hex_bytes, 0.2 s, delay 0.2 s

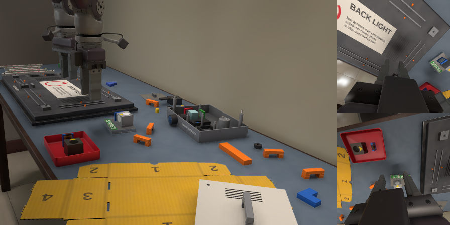R -195 241 867, 1 100 1, -56 0 83, 50. L -313 241 1076, 1 100 0, 83 0 -56, 26. Base. Camera 360, 2 31 95, 100 -6 0

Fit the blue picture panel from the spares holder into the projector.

7EC7FB80A80080080077A81080C80C800800800B8FA00850800
